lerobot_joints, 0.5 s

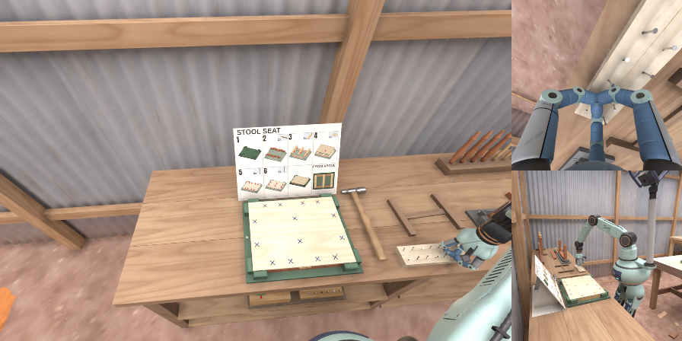R joints 59 58 85 7 36 -65, 279 -495 803, 0 0 -100, 100 0 0, 0, tips 0 -8 133, 7 4 133, -7 4 133. Torso joints 313. Base. Head -5 48. Camera 48 203 1563, 67 -6 -74, -9 -100 0
{"j1.pos": 58.9, "j2.pos": 57.6, "j3.pos": 84.6, "j4.pos": 7.1, "j5.pos": 35.6, "j6.pos": -64.6, "grip.pos": 0, "thumb_x.pos": 0.0, "thumb_y.pos": -7.9, "thumb_z.pos": 132.7, "index_x.pos": 6.8, "index_y.pos": 4.0, "index_z.pos": 133.2, "middle_x.pos": -7.1, "middle_y.pos": 4.3, "middle_z.pos": 133.2, "t1.pos": 312.6, "forward.pos": 0.0, "left.pos": 0.0, "turn_left.pos": 0.0, "pan.pos": -4.9, "tilt.pos": 48.0}

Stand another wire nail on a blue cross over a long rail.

{"j1.pos": 58.9, "j2.pos": 57.6, "j3.pos": 84.6, "j4.pos": 7.1, "j5.pos": 35.6, "j6.pos": -64.6, "grip.pos": 11, "thumb_x.pos": 0.0, "thumb_y.pos": 10.5, "thumb_z.pos": 116.4, "index_x.pos": -17.3, "index_y.pos": -9.5, "index_z.pos": 106.1, "middle_x.pos": 16.6, "middle_y.pos": -9.9, "middle_z.pos": 106.2, "t1.pos": 312.6, "forward.pos": 0.1, "left.pos": 0.2, "turn_left.pos": 0.0, "pan.pos": -4.9, "tilt.pos": 48.0}
